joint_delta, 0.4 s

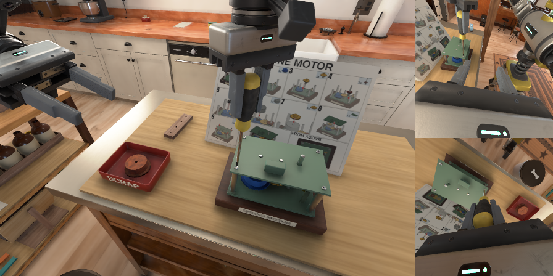R joints 122 2 -99 77 -56 93 29, 401 51 291, -3 -3 -100, -69 72 0, 29. L joints 105 98 -92 114 159 -80 107, 303 266 314, -1 -94 -35, -100 1 0, 59. Torso joints 489. Base. Head 18 41. Camera 120 26 461, 72 24 -66, 31 -95 0

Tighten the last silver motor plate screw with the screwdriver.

R457505560514428535022490 L499500499500500501499500 B500500500
